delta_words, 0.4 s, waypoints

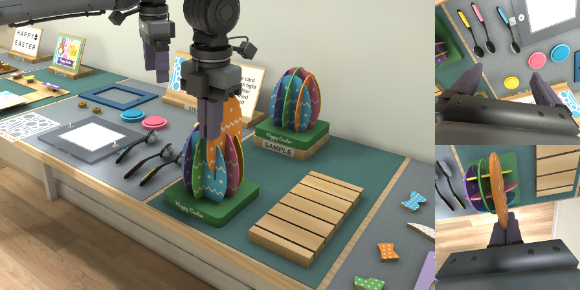R -9 307 648, -1 100 0, 80 0 -59, 6. L -143 287 939, 0 100 0, -39 0 92, 94. Base. Camera 491, 1 46 89, 100 -1 0

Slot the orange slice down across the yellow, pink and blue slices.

R down 60 tipaway 0 close 6 L right 0 B500500500
